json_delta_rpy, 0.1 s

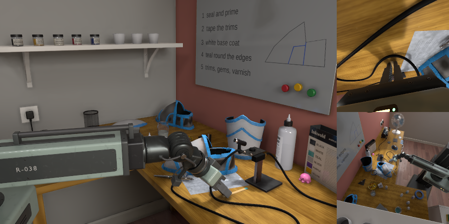R 167 -696 17, 25 -62 -74, 93 37 0, 8. Camera -580 -437 496, 96 -10 -26, -11 -99 -1

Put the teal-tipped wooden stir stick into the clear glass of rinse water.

{"arm": {"position": {"x": 0.3, "y": -0.1, "z": 3.5}, "rotation": {"roll": 0.2, "pitch": 0.0, "yaw": 0.0}, "grip": 0.00}}
